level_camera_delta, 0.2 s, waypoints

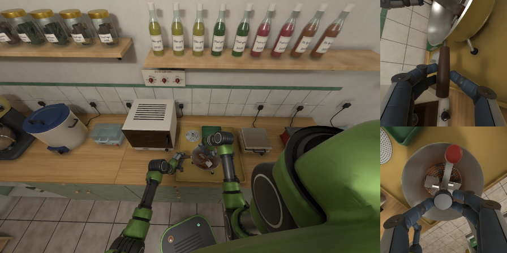R 106 781 411, 0 100 -1, 80 -1 -61, 30, tips 0 -25 144, 12 24 146, -12 20 145. L -50 841 410, 52 44 73, -2 86 -50, 17, tips 0 18 145, 12 -17 146, -12 -15 146. Base. Camera 1824, 0 78 62, 100 0 0

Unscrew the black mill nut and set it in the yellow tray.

R499499501502554501501t500497501i500501500m500503501 L500500500500500500485t500489496i500511496m500505498
